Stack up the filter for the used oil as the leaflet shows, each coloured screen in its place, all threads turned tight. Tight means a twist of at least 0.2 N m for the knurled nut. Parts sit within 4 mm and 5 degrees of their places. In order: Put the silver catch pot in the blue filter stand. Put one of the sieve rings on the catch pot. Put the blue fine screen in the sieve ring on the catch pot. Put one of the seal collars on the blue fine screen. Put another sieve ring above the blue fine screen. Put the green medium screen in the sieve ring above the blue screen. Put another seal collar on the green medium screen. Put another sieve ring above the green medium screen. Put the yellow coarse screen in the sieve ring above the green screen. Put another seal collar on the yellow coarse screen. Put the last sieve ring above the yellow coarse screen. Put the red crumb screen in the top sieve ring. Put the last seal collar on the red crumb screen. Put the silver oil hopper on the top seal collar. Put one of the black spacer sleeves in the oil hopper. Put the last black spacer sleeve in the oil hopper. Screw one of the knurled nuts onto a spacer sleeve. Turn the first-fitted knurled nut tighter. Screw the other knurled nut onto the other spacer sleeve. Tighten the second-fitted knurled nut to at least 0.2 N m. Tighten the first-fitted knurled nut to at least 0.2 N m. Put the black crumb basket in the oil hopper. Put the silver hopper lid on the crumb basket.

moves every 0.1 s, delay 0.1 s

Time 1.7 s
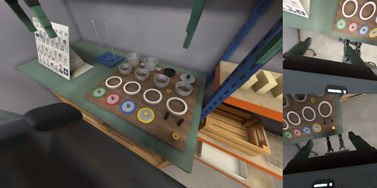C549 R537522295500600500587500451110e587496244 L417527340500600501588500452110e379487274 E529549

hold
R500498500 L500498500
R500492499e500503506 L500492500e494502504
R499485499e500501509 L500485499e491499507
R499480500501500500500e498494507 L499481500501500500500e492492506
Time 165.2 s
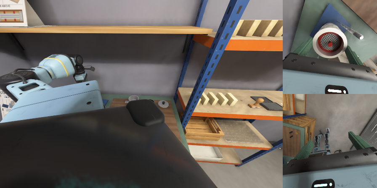C537 R614532212500600500544500410110e589505146 L393604399500600499529499404099e392548322 E564538

hold
hold
L500500500500500500511
hold
hold
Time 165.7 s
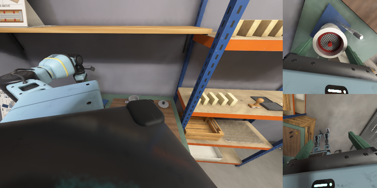C538 R614532212500600500544500410110e589505146 L393604399501600499529499404108e392548322 E564538

hold
L500497500
L499489500501500501500
L499477500
L500462500
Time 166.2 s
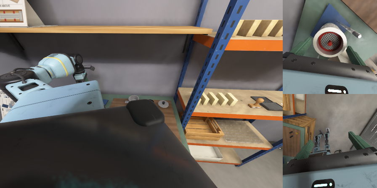C538 R614532212500600500544500410110e589505145 L393602399500600500529500404110e392547322 E564538

L505456500500499500496
L516464501
L528478502
L539497503499499500500
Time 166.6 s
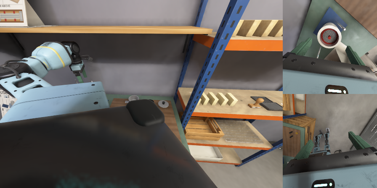C537 R614532212500600500544500410110e589505146 L396585399500600501529501404106e393541322 E564538

L547511504500498500500
L550517504500498499500
L550517503500498499500
L550518503500498499500e510508517
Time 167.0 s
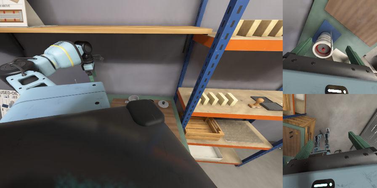C538 R614532212500600500544500410110e589505146 L415587400500600500532500405106e395541326 E564538

L550519503500498500500e512508519
L550519503500498500500e515506521
L548520503500498499500
L548521504500498499500
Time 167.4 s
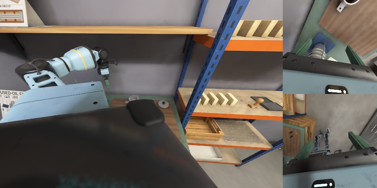C538 R614532212500600500544500410110e589505146 L437596402499600500535500406106e401544335 E564538

L547521503500497500500
L547523503
L547524503500498499500
L547524503500498499500
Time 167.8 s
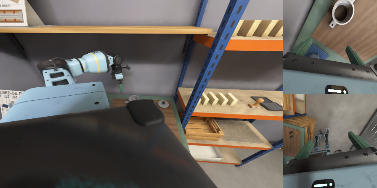C538 R614532212500600500544500410110e589505146 L456604404499600500538501408106e410545345 E564538

L544525503500498500500
L535530502
L524532501500499499500
L511526501
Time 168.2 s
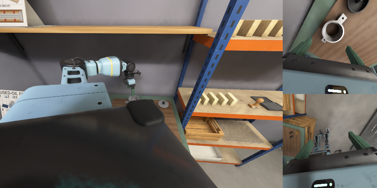C538 R614532212500600500544500410110e589505146 L477617406499600500541500409106e422548354 E564538

L503516500
L499507500500500500500
L499501500
hold
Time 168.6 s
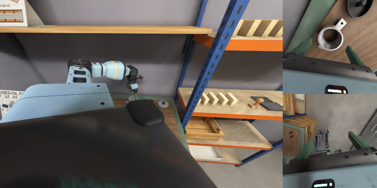C538 R614532212500600500544500410110e589505146 L480625406500600500541500409106e426549356 E564538

hold
L501510499
L502521499
L502532499
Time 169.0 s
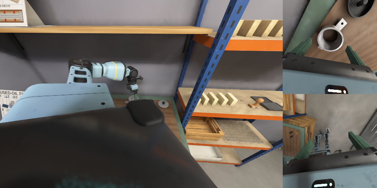C537 R614532212500600500544500410110e589505146 L481628406500600500541500409106e426549356 E564538

L501538499
L500531499
L500519500
L500509500
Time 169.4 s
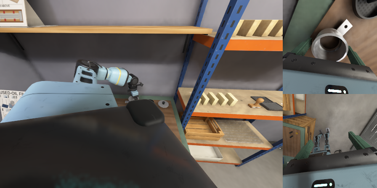C538 R614532212500600500544500410110e589505145 L481642405500600500541500409106e431551359 E564538

hold
hold
L499500500500500500476
hold
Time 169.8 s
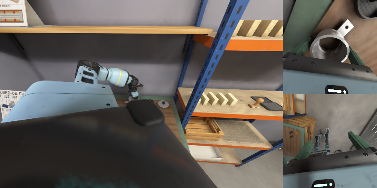C538 R614532212500600500544500410110e589505146 L481644405500600500541500409106e432552359 E564538

L500500500
hold
L500498500
L500488500500500500491
L499475500
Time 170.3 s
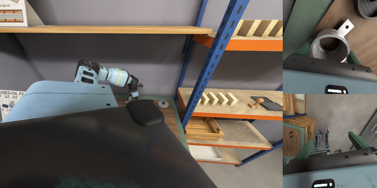C538 R614532212500600500544500410110e589505145 L481644405500600500541500409090e432551359 E564538

L495462497e480495491
L488454494
L476456489500503500500
L465463484500505500500
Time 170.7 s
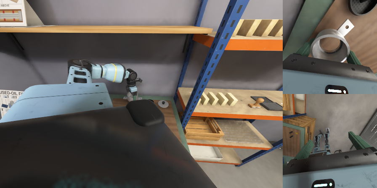C538 R614532212500600500544500410110e589505145 L478628404500600500541500409090e424549355 E564538

L459471481500506500500
L456475479499506500500e464492468
L456478479499506500500e466494466
L455478479500506500500e468493463
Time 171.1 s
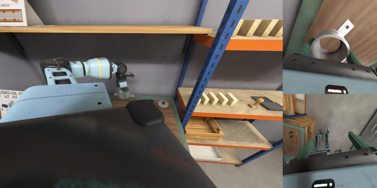C538 R614531212500600500544500410110e589505145 L463616397500600501534501406090e407544342 E564538

L455478479500506500500e472492462
L456478479500506500500e475492461
L456477480500506500500e478493461
L455477479499506501500e481493461
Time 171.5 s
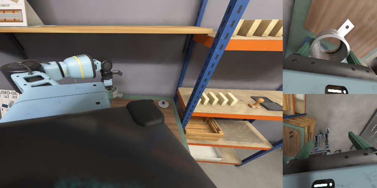C538 R614532212500600500544500410110e589505145 L441605386500600501524501403090e395541325 E564538

L454478480499506501500e484493462
L456477481500506500500e487494463
L456474487500506500500
L459474493500505500500
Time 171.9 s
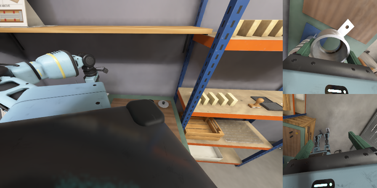C538 R614532212500600500544500410110e589505145 L421595377500600500515500401090e387539308 E564538

L470479499500503501500
L481485503500502501500
L486488506500502500500
L485488510500502500500
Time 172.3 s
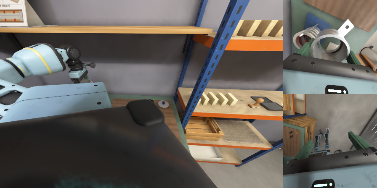C538 R614532212500600500544500410110e589505146 L407586376500600500509500400090e386536302 E564538

L479486521500502501500
L474485534500502501500
L477491542
L483498542
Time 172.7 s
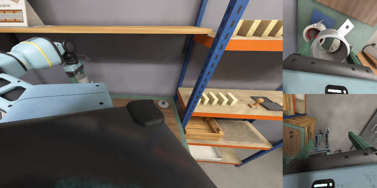C537 R614532212500600500544500410110e589505146 L398580385500600500506500400090e389534309 E564538

L489501531
L494502517
L497501507
hold
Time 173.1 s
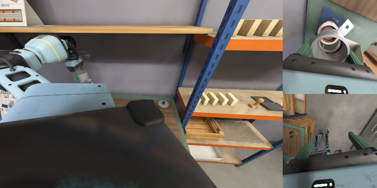C538 R614532212500600500544500410110e589505145 L393580398500600500505500400090e394534321 E564538

hold
hold
L500500500500497500500
L500501500500492500500
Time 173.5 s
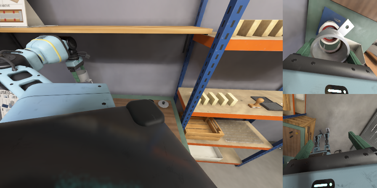C538 R614532212500600500544500410110e589505145 L392581398500600500506500400090e394534322 E564538

L500502500500488500500
L501502500500487500500
L501502500500487500500
L500502499500487500500
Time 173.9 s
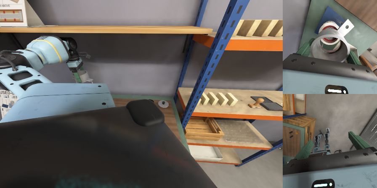C538 R614532212500600500544500410110e589505145 L392582398500600500524500403090e394534322 E564538

L500502499500490500500
L500501500
L500501500
L500503500
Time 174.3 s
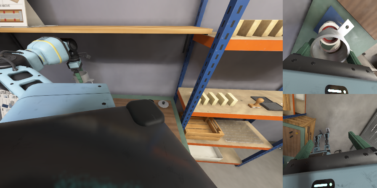C538 R614532212500600500544500410110e589505145 L392583398500600500535500406090e394534322 E564538

L500504500
L500504500
L500506500500500499500
L500507500
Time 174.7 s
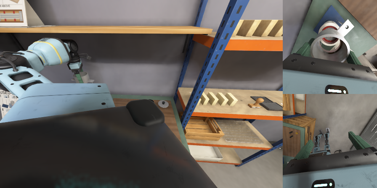C537 R614532212500600500544500410110e589505146 L392584399499600500535501406090e394535322 E564538

L499498500500501500500
hold
L499498499
hold
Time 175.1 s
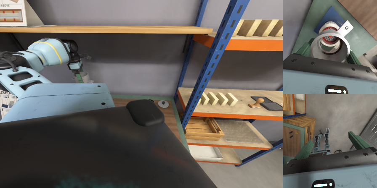C538 R614532212500600500544500410110e589505145 L393585399499600501534501406089e394535321 E564538

L499499498499500500500
hold
hold
L500498498500500500500
L500497498
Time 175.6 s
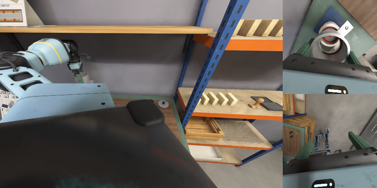C538 R614532212500600500544500410110e589505145 L393585399500600500535500406089e394535321 E564538

L500497498
L501498498
L501500498
L500501498
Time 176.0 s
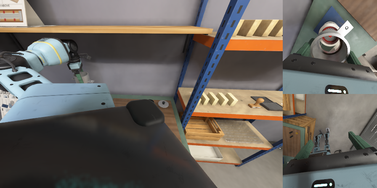C538 R614532212500600500544500410110e589505145 L393584398500600501536501407089e394535321 E564538

L500503498
L500505498
L499505498
L499507498
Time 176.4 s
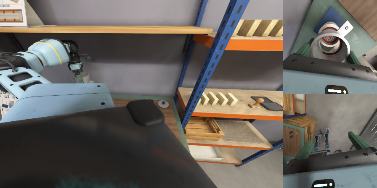C538 R614532212500600500544500410110e589505145 L393585398499600501536501407089e393535321 E564538

L500499499499500499500
hold
hold
hold
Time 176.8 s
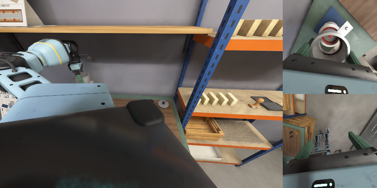C538 R614532212500600500544500410110e589505145 L393585398499600501536501407089e393535321 E564538

hold
hold
L499498498499502500500
hold
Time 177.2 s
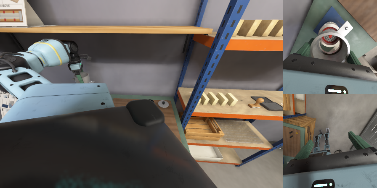C538 R614532212500600500544500410110e589505145 L393585399500600501536501407089e393535321 E564538

L499497499499502500500
hold
L499498499
L499501499
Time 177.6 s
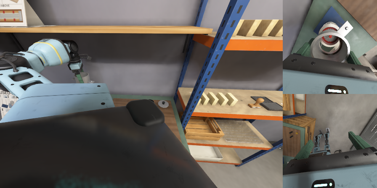C538 R614532212500600500544500410110e589505145 L393585399500600501535501406089e394535321 E564538

L499504499
L500505498
L500505498
L500506498
